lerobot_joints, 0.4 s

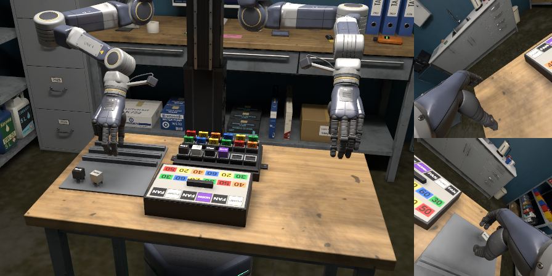R joints 38 84 -102 99 45 -64 73, 543 -127 994, 1 -1 -100, 100 1 1, 48, tips 15 15 124, 24 78 125, 7 78 125, -10 40 66, -21 39 60. L joints 76 90 -91 79 88 -52 5, 548 455 1071, 0 -1 -100, -100 -1 0, 96, tips 15 12 123, 21 -106 124, 4 -106 125, -13 -107 122, -28 -104 102. Torso joints 664. Base. Camera 1526 317 1566, -87 -16 -46, -19 98 0
{"right_j1.pos": 38.5, "right_j2.pos": 83.6, "right_j3.pos": -102.0, "right_j4.pos": 98.7, "right_j5.pos": 45.0, "right_j6.pos": -64.4, "right_j7.pos": 73.2, "right_grip.pos": 50, "right_thumb_x.pos": 15.1, "right_thumb_y.pos": 15.4, "right_thumb_z.pos": 124.1, "right_index_x.pos": 23.7, "right_index_y.pos": 78.3, "right_index_z.pos": 125.3, "right_middle_x.pos": 6.6, "right_middle_y.pos": 78.2, "right_middle_z.pos": 125.4, "right_ring_x.pos": -9.9, "right_ring_y.pos": 40.3, "right_ring_z.pos": 65.6, "right_little_x.pos": -21.5, "right_little_y.pos": 38.8, "right_little_z.pos": 59.6, "left_j1.pos": 76.0, "left_j2.pos": 90.5, "left_j3.pos": -91.3, "left_j4.pos": 79.2, "left_j5.pos": 88.0, "left_j6.pos": -51.9, "left_j7.pos": 5.1, "left_grip.pos": 100, "left_thumb_x.pos": 15.1, "left_thumb_y.pos": 12.0, "left_thumb_z.pos": 123.1, "left_index_x.pos": 21.1, "left_index_y.pos": -105.7, "left_index_z.pos": 124.2, "left_middle_x.pos": 4.0, "left_middle_y.pos": -106.2, "left_middle_z.pos": 125.3, "left_ring_x.pos": -12.5, "left_ring_y.pos": -106.9, "left_ring_z.pos": 121.5, "left_little_x.pos": -28.1, "left_little_y.pos": -104.4, "left_little_z.pos": 102.2, "t1.pos": 663.6, "forward.pos": 0.0, "left.pos": 0.0, "turn_left.pos": 0.0}

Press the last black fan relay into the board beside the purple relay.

{"right_j1.pos": 48.8, "right_j2.pos": 83.5, "right_j3.pos": -103.2, "right_j4.pos": 92.6, "right_j5.pos": 49.4, "right_j6.pos": -54.7, "right_j7.pos": 60.9, "right_grip.pos": 50, "right_thumb_x.pos": 14.7, "right_thumb_y.pos": 15.3, "right_thumb_z.pos": 124.8, "right_index_x.pos": 23.7, "right_index_y.pos": 78.4, "right_index_z.pos": 125.3, "right_middle_x.pos": 6.6, "right_middle_y.pos": 78.9, "right_middle_z.pos": 125.3, "right_ring_x.pos": -9.9, "right_ring_y.pos": 40.2, "right_ring_z.pos": 65.6, "right_little_x.pos": -21.2, "right_little_y.pos": 38.8, "right_little_z.pos": 59.6, "left_j1.pos": 75.9, "left_j2.pos": 90.2, "left_j3.pos": -91.6, "left_j4.pos": 79.2, "left_j5.pos": 87.8, "left_j6.pos": -51.7, "left_j7.pos": 5.2, "left_grip.pos": 100, "left_thumb_x.pos": 15.1, "left_thumb_y.pos": 12.0, "left_thumb_z.pos": 123.1, "left_index_x.pos": 21.1, "left_index_y.pos": -105.7, "left_index_z.pos": 124.2, "left_middle_x.pos": 4.0, "left_middle_y.pos": -106.2, "left_middle_z.pos": 125.3, "left_ring_x.pos": -12.5, "left_ring_y.pos": -106.9, "left_ring_z.pos": 121.5, "left_little_x.pos": -28.1, "left_little_y.pos": -104.4, "left_little_z.pos": 102.2, "t1.pos": 665.7, "forward.pos": 0.0, "left.pos": 0.0, "turn_left.pos": 0.0}
